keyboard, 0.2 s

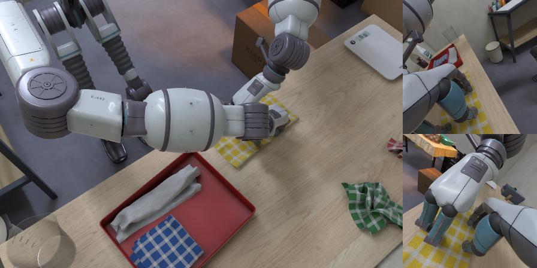R 193 920 529, 0 100 1, 76 -1 65, 44, tips 21 26 153, 30 90 155, 6 90 154. L 131 919 597, 0 100 0, 76 0 65, 44, tips 22 -26 153, 30 -90 154, 6 -90 154. Base. Camera 1790, 0 87 50, 100 0 0

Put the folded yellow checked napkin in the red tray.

R> f2 L> f3
